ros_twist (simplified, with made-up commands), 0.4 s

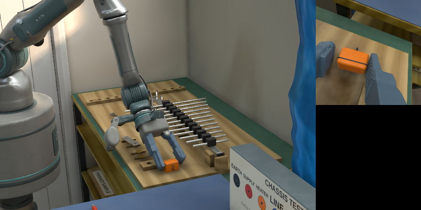R 463 -390 33, 16 -75 -64, -98 -21 0, 54. Base. Camera 177 -1748 707, 19 92 -33, 97 -22 -5

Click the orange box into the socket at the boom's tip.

twist: {linear: {x: 0.000, y: -0.001, z: -0.001}, angular: {x: 0.00, y: 0.00, z: 0.00}}
gripper: {position: 0.030}
cmd_vel: {linear: {x: 0.000, y: 0.000}, angular: {z: 0.000}}
